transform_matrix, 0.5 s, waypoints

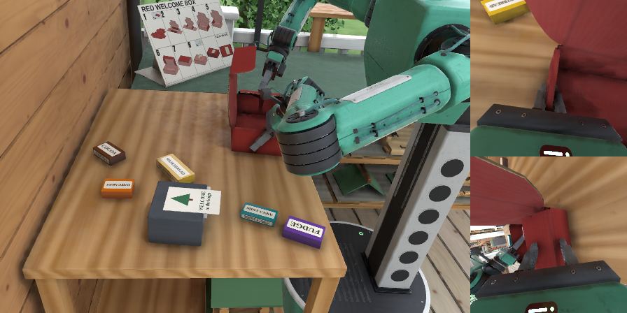R 439 -174 87, 33 65 -68, -4 -72 -70, 46. L 465 73 29, 58 -3 -81, -5 -100 0, 11. Base. Camera 571 1011 605, -5 -83 -55, -100 0 8
right matrix: 0.942 -0.038 0.333 0.439 -0.258 -0.715 0.649 -0.174 0.213 -0.698 -0.684 0.087; gripper: 0.046
left matrix: 0.814 -0.049 0.579 0.465 -0.040 -0.999 -0.029 0.073 0.580 0.000 -0.815 0.029; gripper: 0.011
base: 0.000 0.000 0.000

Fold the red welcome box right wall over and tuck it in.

right matrix: 0.930 -0.055 0.363 0.444 -0.220 -0.875 0.431 -0.150 0.294 -0.481 -0.826 0.086; gripper: 0.049
left matrix: 0.796 -0.046 0.603 0.465 -0.041 -0.999 -0.023 0.074 0.604 -0.006 -0.797 0.020
